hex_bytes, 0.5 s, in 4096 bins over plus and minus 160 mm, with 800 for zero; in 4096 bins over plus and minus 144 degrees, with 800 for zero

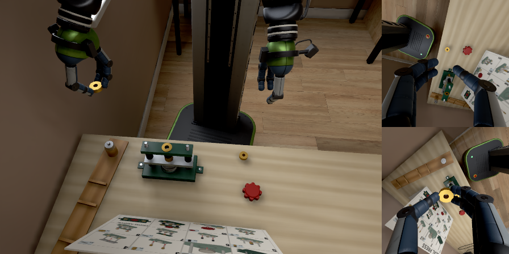R -231 442 451, 0 100 0, 54 0 84, 19, tips 0 -19 145, 12 18 146, -12 17 146. L 183 497 474, 0 100 0, 7 0 -100, 28, tips 0 23 145, 12 -22 146, -12 -22 147. Base. Camera 1542, -2 80 59, 100 2 0

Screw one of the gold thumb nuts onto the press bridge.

5E5894BA27FE80277BF6C8008008008008008008008008008067F77FD800800800C7A800800800800800800800800800800800800
